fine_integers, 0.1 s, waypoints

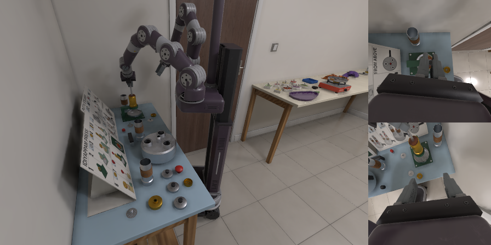R 302 -334 318, 53 16 -83, 29 -96 -1, 67. L 492 -214 260, 11 -58 -81, -98 -19 0, 11. Base. Camera 104 1021 690, -1 -86 -52, -100 0 2
30157,-33365,31814,-28925,-4213,-8747,6676,49200,-21391,25977,20502,-16906,6728,1125,0,0,0

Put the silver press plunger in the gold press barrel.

30175,-33382,31804,-28959,-4238,-8691,6676,49235,-21404,26109,20488,-16889,6732,0,11,18,-5
